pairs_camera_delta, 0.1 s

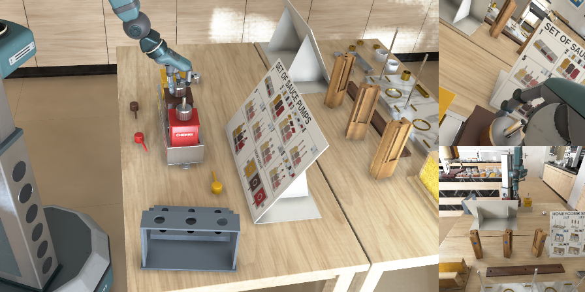R -125 -184 1384, -6 71 70, 100 9 -1, 12, tips -4 28 125, 34 67 125, 6 45 70. Base. Camera 1723, 7 -77 -64

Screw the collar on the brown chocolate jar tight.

position x=+0 y=+0 z=+0 rotation rx=-0.1 ry=+0.0 rz=+0.0 grip=-12 thumb thumb_x=+9 thumb_y=+4 thumb_z=+0 index index_x=-7 index_y=-7 index_z=-2 middle middle_x=+0 middle_y=+0 middle_z=+0 | base forward=+0 left=+0 turn_left=+0.0
